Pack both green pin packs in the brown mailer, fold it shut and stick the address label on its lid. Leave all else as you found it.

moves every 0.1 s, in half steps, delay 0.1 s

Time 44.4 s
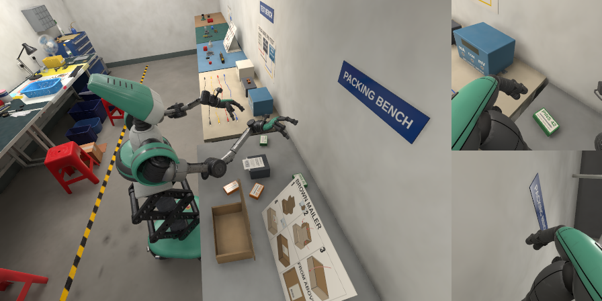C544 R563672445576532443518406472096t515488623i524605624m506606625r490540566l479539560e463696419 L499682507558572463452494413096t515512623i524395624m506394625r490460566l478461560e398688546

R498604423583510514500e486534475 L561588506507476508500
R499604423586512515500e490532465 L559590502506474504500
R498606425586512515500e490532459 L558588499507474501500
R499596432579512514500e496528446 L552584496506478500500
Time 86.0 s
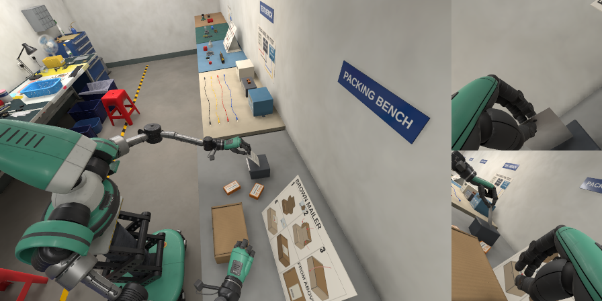C544 R493705323526571565528430566002t515538624i524555626m506555625r490540566l478539559e396702281 L508700443570571494429570506000t515458623i523447624m506447624r490459557l478459551e377674474

L489484412499496503500r499499499e516492487
L479492394499494503500
L475498389500494504500
L475498389498496505500
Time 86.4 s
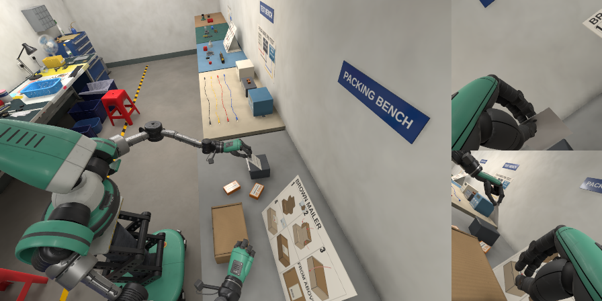C544 R493705322527571565528430566002t515538624i524555626m506555625r490540566l478539559e396702281 L506695429569572496428569503000t515458623i523447624m506447625r490458556l478458551e380671472

L476498391497496503500
L473498390499496503500e533508463
L471498389e535506458
L472496391498498501500e535508454
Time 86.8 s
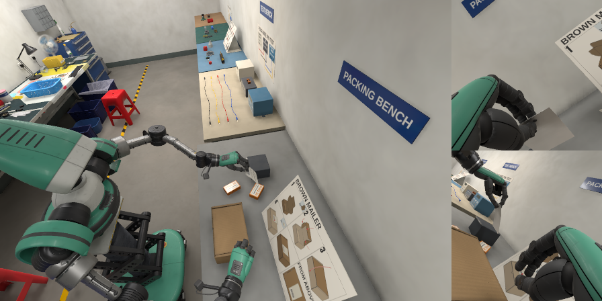C544 R493705323526571565528430566002t515538624i524555626m506555625r490540566l478539559e396702281 L500695403567574497426567500000t515458623i523447624m506447625r490458556l478458551e388674463

L472498391498498501500e535512447
L470498392498498501500e535512441
L468498392e533510437
L466498393499500498500e531510436
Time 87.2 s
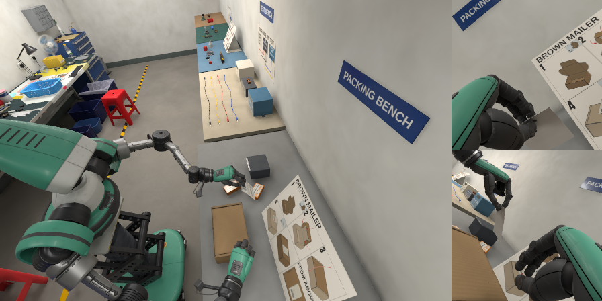C544 R494705323526571565528430566002t515538624i524555626m506555625r490540566l478539559e396702281 L494694384567575497425567498000t515458623i523447624m506447625r490458556l478458551e393675455

L464500394499500496500e527512433
L463498396499500496500e525512432
L462498403498502494500e520510436
L463498412500504494500
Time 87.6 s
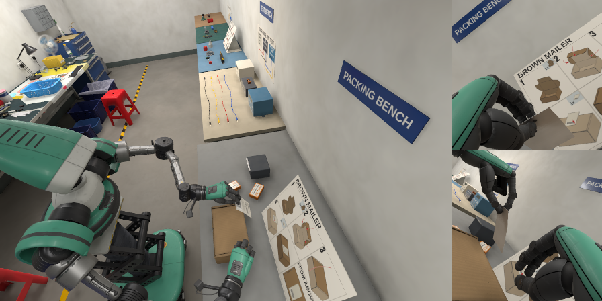C544 R494705323526571565528430566002t515538624i524555626m506555625r490540566l478539559e396702281 L487694362568573496427568497000t515458623i523447624m506447625r490458556l478458551e399678441

L468498431500504494500
L476498451
L484500472499502496500
hold
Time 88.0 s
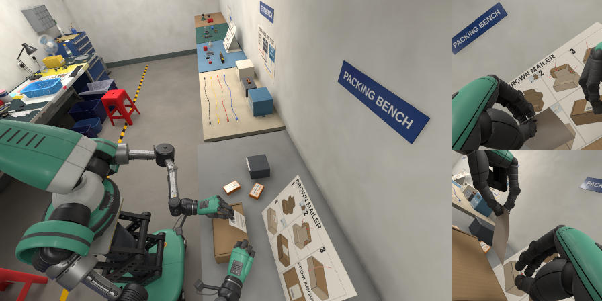C544 R493705322526571565528430566002t515538624i524555626m506555625r490540566l478539559e396702281 L481693347571571495429571499000t515458623i523447624m506447625r490458556l478458551e401680431

hold
hold
R501498502 L498508501500498500500t500493498
R499496503 L497518499
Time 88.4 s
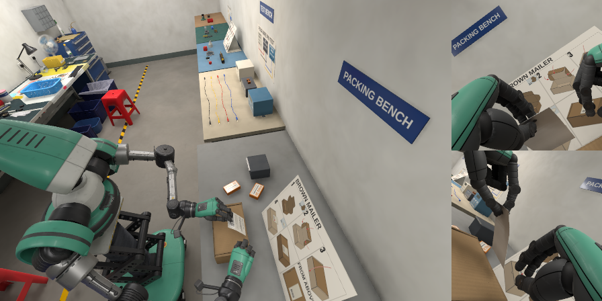C544 R494705323526571565528430566002t515538624i524555626m506555625r490540566l478539559e396702281 L480693345571570494430572499000t515458623i523447624m506447625r490458556l478458551e401680430

R500494504499500498500 L497530499500496500500
R499494507501500497500 L494536500500494500500e496512491
R499498513 L484538498
R497504520 L475534497
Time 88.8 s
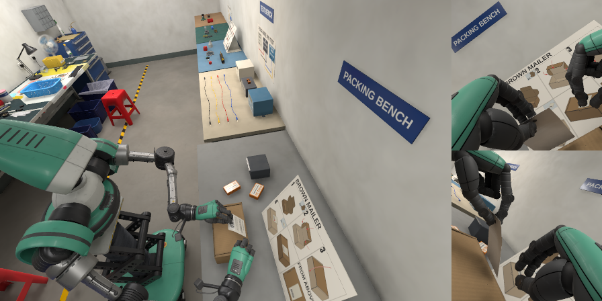C544 R494704323527571565527430566002t515538624i524555626m506555625r490540566l478539559e396703281 L479699345571570496430571497000t514458624i523447624m506447625r490458556l478458551e400683429

R496508534 L471532497
R494510545 L471532498
R492516557 L476534499
R491522564 L478536500
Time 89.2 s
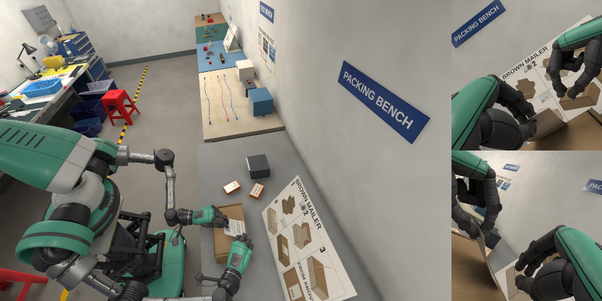C544 R493705330527571565527429565002t515538624i524555626m506555625r490540566l478539559e395704283 L474706345572570496430571496000t514458624i523447624m506447625r490458556l478458551e399686429

R491528564 L482534498e496512500
R491532559 L487532499e497508499
R492528546 L490524497
R494520533 L493518499
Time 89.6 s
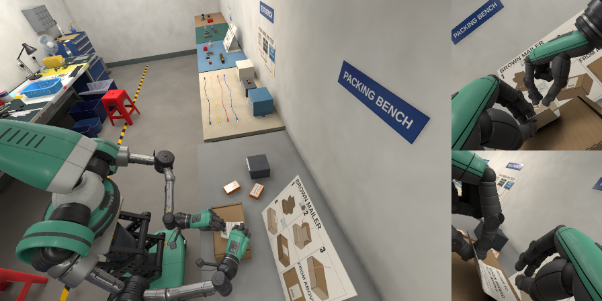C544 R491711342527571565527430566002t515538624i524555626m506555625r490540566l478539559e393709288 L470713345572570496430572496000t514458624i523447624m506447625r490458556l478458551e398689429

R496512517
R499504507 L497502499
hold
hold
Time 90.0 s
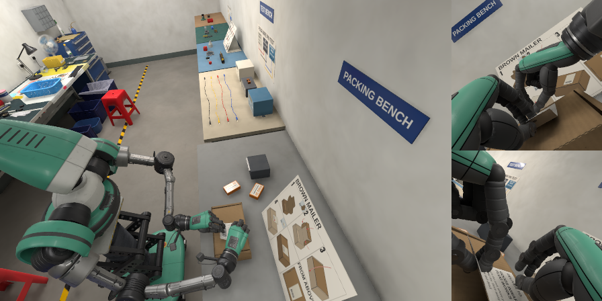C544 R491714347527571565527429565002t515538624i524555626m506555625r490540566l478539559e393710291 L469715345572570496430571496000t514458624i523447624m506447625r490458556l478458551e397690429

hold
hold
hold
hold
R500504500
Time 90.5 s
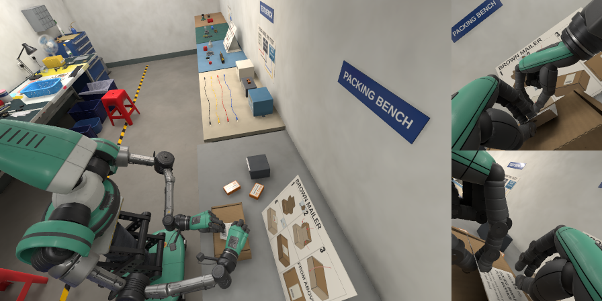C544 R491714347527571565527429565002t515538624i524555626m506555625r490540566l478539559e393710291 L469715344571570496430571496000t514458624i523447624m506447625r490458556l478458551e397690429

R500512500
R498520501
R497520499
R493518499
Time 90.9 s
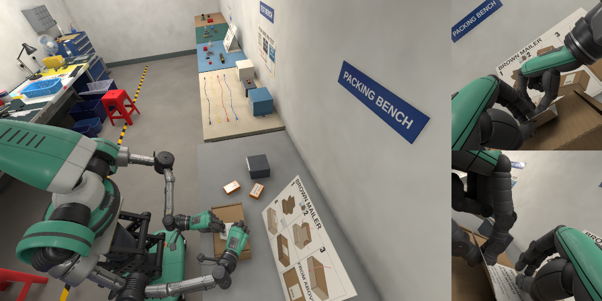C544 R491717347527571565527429565000t515540624i524555626m506555625r490540566l478539559e392711291 L469715344572570496430571496000t514458624i523447624m506447625r490458556l478458551e397690429

R489516500 Li500505498m500503499
R486514501t500493502
R483512500t501490503 L500498500
R482510498t501488504
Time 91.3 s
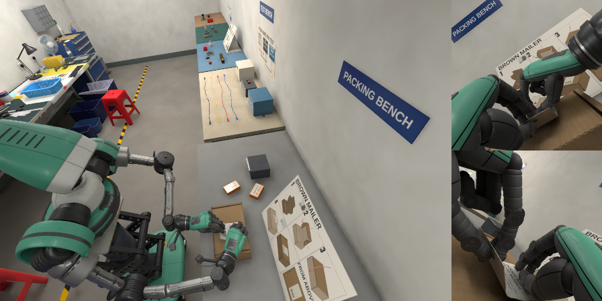C544 R489718347528570565527429565000t514546622i524555626m506556625r490540566l478539559e391712291 L469715344572570496430571496000t515459624i523447624m506447625r490458556l478458551e397690429

R485512500t502486504
R498514501t502484505 L500500500
R514514503t502483505
R520514503t502481505
